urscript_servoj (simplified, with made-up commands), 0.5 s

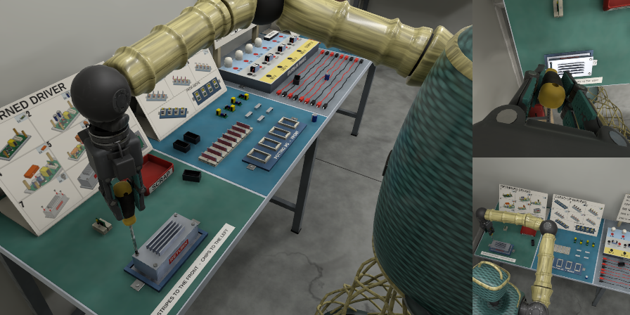R joints 101 -2 85 89 -78 -84 -66, 616 310 214, 0 1 -100, -41 -91 -1, 31. Torso joints 636. Base. Camera 197 647 726, 37 -69 -62, -87 -49 3
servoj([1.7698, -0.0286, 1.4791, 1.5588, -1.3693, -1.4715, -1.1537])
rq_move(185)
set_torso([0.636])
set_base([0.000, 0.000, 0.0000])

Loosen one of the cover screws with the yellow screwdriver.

servoj([1.7219, -0.0248, 1.5243, 1.5546, -1.4118, -1.5203, -2.1905])
rq_move(197)
